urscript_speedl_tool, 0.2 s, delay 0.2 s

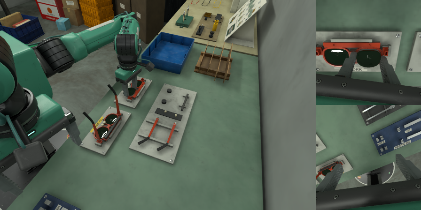R -187 325 159, 0 100 0, -58 0 -81, 110. L -92 526 593, 0 100 0, -50 0 -86, 49. Base. Camera 1343, 4 72 69, 100 -5 0

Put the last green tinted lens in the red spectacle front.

speedl(in_tool([0.000, 0.000, 0.000, 0.00, 0.00, 0.00]), a=5) # right
rq_move(0) # right
speedl(in_tool([0.001, -0.001, 0.002, 0.00, -0.01, 0.00]), a=5) # left
rq_move(125) # left
set_base([0.000, 0.000, 0.00])
